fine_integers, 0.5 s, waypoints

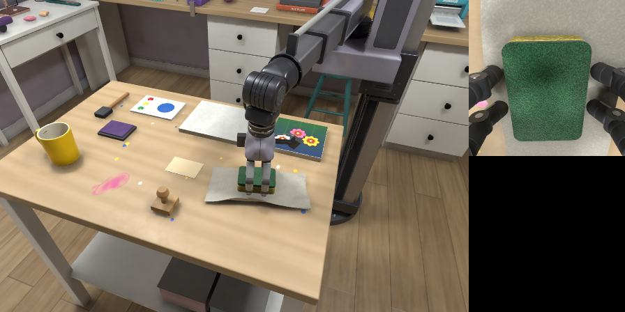R 195 775 787, 0 0 -100, -26 97 0, 75, tips 18 -45 147, 18 45 147, -18 45 146, -18 -46 147. Camera 72 1314 1340, 24 -71 -66, -94 -33 1
19526,77516,78692,-4082,31145,-5,7489,1842,-4541,14666,1842,4548,14692,-1842,4511,14630,-1842,-4556,14711

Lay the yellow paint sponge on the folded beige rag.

19529,77526,82542,-4085,31145,-5,7556,1842,-4528,14669,1842,4655,14691,-1842,4526,14615,-1842,-4547,14707
